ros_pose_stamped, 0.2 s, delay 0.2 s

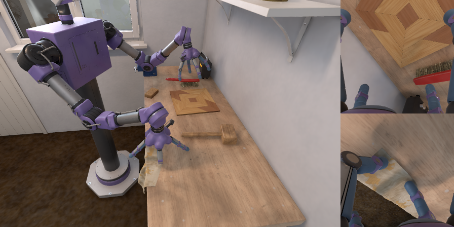R 647 -244 18, 2 0 -100, 49 -87 1, 53, tips 0 -36 178, 145 0 159, -2 37 179, -144 0 160. L 645 379 189, 36 -10 -93, -78 -59 -24, 195, tips 0 110 179, 110 0 179, 0 -110 179, -110 0 179. Camera 906 -767 754, -28 73 -63, 93 37 1
right_pose: {position: {x: 0.6474, y: -0.2442, z: 0.0182}, orientation: {x: 0.968, y: 0.252, z: 0.011, w: 0.002}}
right_gripper: {position: 0.0531}
right_thumb: {thumb_x: 0.0000, thumb_y: -0.0361, thumb_z: 0.1784}
right_index: {index_x: 0.1448, index_y: 0.0000, index_z: 0.1587}
right_middle: {middle_x: -0.0016, middle_y: 0.0367, middle_z: 0.1788}
right_ring: {ring_x: -0.1437, ring_y: 0.0000, ring_z: 0.1597}
left_pose: {position: {x: 0.6449, y: 0.3789, z: 0.1893}, orientation: {x: -0.871, y: 0.453, z: -0.184, w: 0.040}}
left_gripper: {position: 0.1954}
left_thumb: {thumb_x: 0.0000, thumb_y: 0.1098, thumb_z: 0.1788}
left_index: {index_x: 0.1098, index_y: 0.0000, index_z: 0.1788}
left_middle: {middle_x: 0.0000, middle_y: -0.1098, middle_z: 0.1788}
left_ring: {ring_x: -0.1098, ring_y: 0.0000, ring_z: 0.1788}

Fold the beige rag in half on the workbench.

right_pose: {position: {x: 0.6860, y: -0.2017, z: 0.0139}, orientation: {x: 0.968, y: 0.252, z: 0.007, w: 0.001}}
right_gripper: {position: 0.0594}
right_thumb: {thumb_x: 0.0000, thumb_y: -0.0393, thumb_z: 0.1799}
right_index: {index_x: 0.1464, index_y: 0.0000, index_z: 0.1577}
right_middle: {middle_x: 0.0015, middle_y: 0.0385, middle_z: 0.1786}
right_ring: {ring_x: -0.1470, ring_y: 0.0000, ring_z: 0.1565}
left_pose: {position: {x: 0.6454, y: 0.3790, z: 0.1890}, orientation: {x: -0.871, y: 0.453, z: -0.184, w: 0.039}}
left_index: {index_x: 0.1099, index_y: 0.0000, index_z: 0.1788}
left_middle: {middle_x: 0.0000, middle_y: -0.1099, middle_z: 0.1788}
left_ring: {ring_x: -0.1099, ring_y: 0.0000, ring_z: 0.1788}
